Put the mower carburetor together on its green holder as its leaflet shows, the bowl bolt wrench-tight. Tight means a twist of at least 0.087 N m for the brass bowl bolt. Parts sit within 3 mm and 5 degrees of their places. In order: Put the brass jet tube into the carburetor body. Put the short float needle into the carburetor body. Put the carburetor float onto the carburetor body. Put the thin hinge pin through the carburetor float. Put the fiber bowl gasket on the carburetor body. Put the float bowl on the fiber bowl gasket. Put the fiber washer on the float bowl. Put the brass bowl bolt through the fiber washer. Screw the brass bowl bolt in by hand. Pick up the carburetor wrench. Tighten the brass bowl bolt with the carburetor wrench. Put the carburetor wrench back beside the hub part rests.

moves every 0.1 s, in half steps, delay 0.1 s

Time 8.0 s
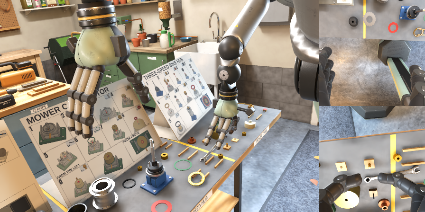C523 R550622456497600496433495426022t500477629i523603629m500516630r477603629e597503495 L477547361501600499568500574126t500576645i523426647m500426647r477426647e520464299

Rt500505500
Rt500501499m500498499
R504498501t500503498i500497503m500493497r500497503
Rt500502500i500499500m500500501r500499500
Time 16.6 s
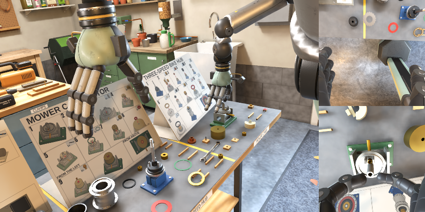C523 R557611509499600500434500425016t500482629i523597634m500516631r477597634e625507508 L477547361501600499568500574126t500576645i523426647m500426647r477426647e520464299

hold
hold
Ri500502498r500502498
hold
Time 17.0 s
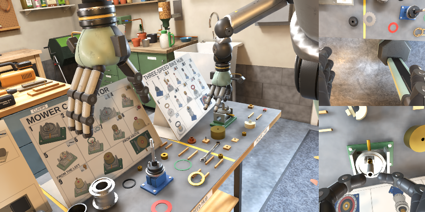C523 R557611509499600500434500425017t500482629i523602629m500516631r477603629e625507508 L477547361501600499568500574126t500576645i523426647m500426647r477426647e520464299

hold
R503486497500498500500
R502476491500496500500
R503484469498486500500
R505500443496476501500
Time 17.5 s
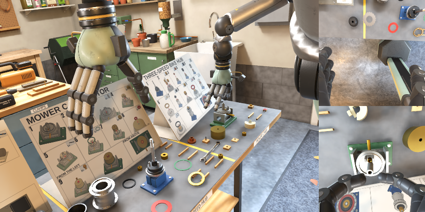C523 R557608507499600500436500423017t500482629i523603629m500516631r477603629e626506508 L477547361501600499568500574126t500576645i523426647m500426647r477426647e520464299

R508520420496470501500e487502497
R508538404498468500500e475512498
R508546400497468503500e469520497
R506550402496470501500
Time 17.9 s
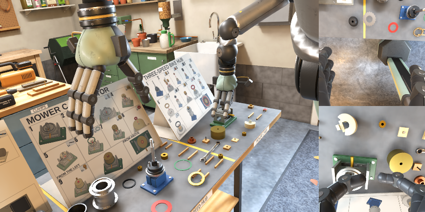C523 R559614489499600498455498411017t500482629i523603629m500516631r477603629e621508507 L477547361501600499568500574126t500576645i523426647m500426647r477426647e520464299

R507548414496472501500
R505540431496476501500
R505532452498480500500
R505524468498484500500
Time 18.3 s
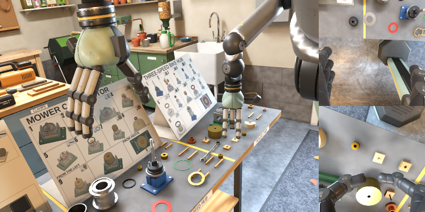C523 R559624471499600496474496404017t500482629i523603629m500516631r477603629e613513506 L477547361501600499568500574126t500576645i523426647m500426647r477426647e520464299

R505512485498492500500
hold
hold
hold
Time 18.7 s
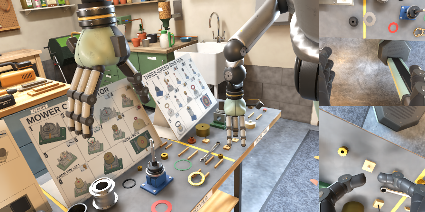C523 R560627469499600495479495402017t500482629i523603629m500516631r477603629e612514506 L477547361501600499568500574126t500576645i523426647m500426647r477426647e520464299

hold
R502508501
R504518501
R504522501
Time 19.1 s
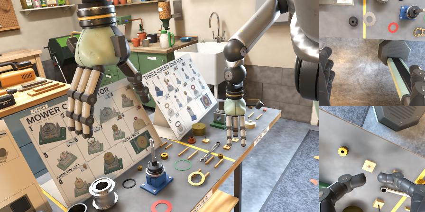C523 R560628469499600495479495402017t500482629i523603629m500516631r477603629e612516506 L477547361501600499568500574126t500576645i523426647m500426647r477426647e520464299

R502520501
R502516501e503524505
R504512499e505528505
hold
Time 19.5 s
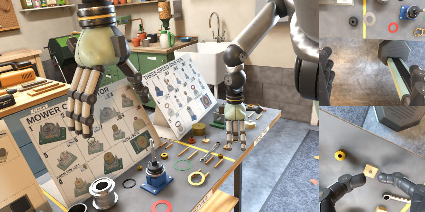C523 R560632469499600495479495402017t500482629i523603629m500516631r477603629e612521507 L477547361501600499568500574126t500576645i523426647m500426647r477426647e520464299

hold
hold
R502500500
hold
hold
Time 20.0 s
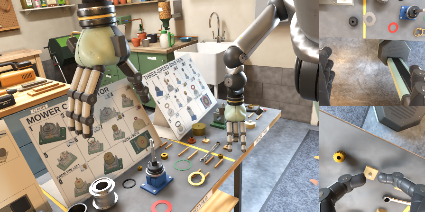C523 R560633469499600495479495402017t500482629i523603629m500516631r477603629e612521507 L477547361501600499568500574126t500576645i523426647m500426647r477426647e520464299

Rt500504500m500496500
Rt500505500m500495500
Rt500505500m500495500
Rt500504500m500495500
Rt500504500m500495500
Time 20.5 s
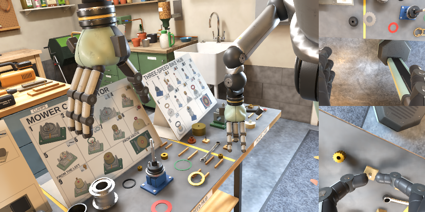C523 R560633469499600495479495402008t500486629i523603629m500512631r477603629e612521507 L477547361501600499568500574126t500576645i523426647m500426647r477426647e520464299

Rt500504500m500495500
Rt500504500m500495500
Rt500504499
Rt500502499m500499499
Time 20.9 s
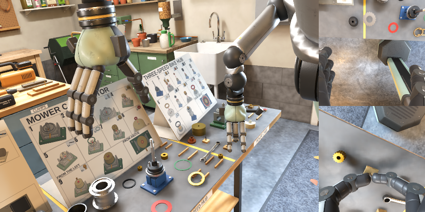C523 R560633469499600495479495402000t500490630i523603629m500506631r477603629e612521507 L477547361501600499568500574126t500576645i523426647m500426647r477426647e520464299

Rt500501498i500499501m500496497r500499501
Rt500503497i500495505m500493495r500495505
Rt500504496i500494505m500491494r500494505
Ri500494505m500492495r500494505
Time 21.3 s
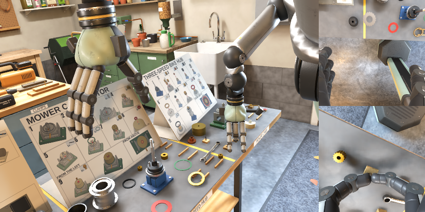C523 R560633469499600495479495402000t500490629i523601631m500506631r477601631e612521507 L477547361501600499568500574126t500576645i523426647m500426647r477426647e520464299

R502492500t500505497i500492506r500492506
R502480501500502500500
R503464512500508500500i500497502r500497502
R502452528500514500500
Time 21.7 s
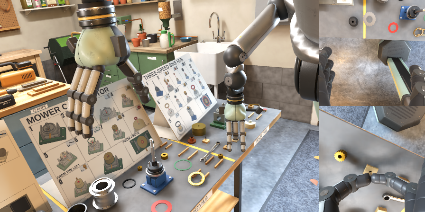C523 R560630469499600495478495403000t500490629i523589640m500506630r477589640e614519507 L477547361501600499568500574126t500576645i523426647m500426647r477426647e520464299

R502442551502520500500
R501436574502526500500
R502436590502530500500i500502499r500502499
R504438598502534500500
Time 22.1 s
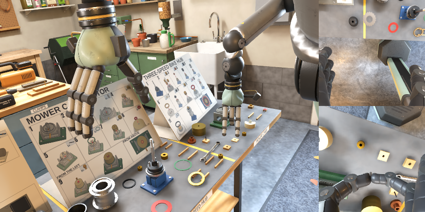C523 R560617483498600496462496408000t500490629i523587641m500506630r477587641e624512509 L477547361501600499568500574126t500576645i523426647m500426647r477426647e520464299

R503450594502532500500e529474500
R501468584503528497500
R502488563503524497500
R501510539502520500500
